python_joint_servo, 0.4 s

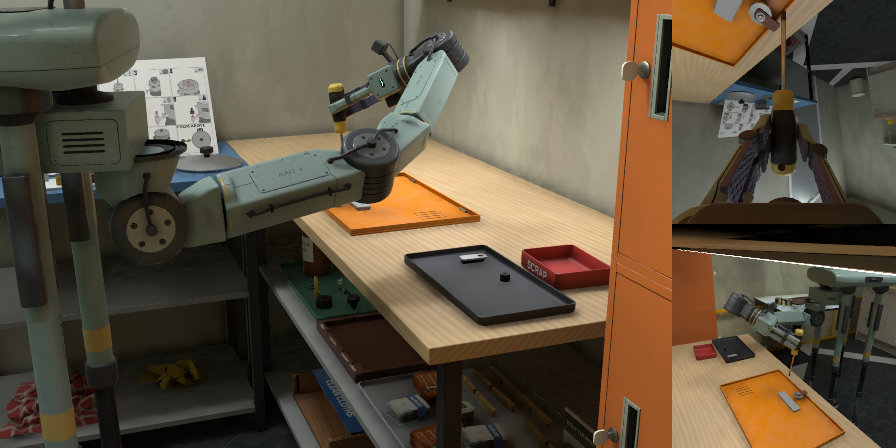R joints -14 93 -59 51 -43 98 -61, 564 506 229, -76 47 -44, -55 -83 6, 32. Torso joints 491. Base. Camera 408 -1175 482, 8 95 -29, 100 -9 -2
arm.servo_j([-0.247, 1.631, -1.024, 0.888, -0.757, 1.715, -1.071])
arm.gripper.move(0.032)
torso.move(0.491)
base.move(0.000, 0.000, 0.000)

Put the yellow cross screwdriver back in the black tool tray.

arm.servo_j([0.055, 1.748, -1.097, 1.245, -0.846, 1.761, -0.775])
arm.gripper.move(0.001)
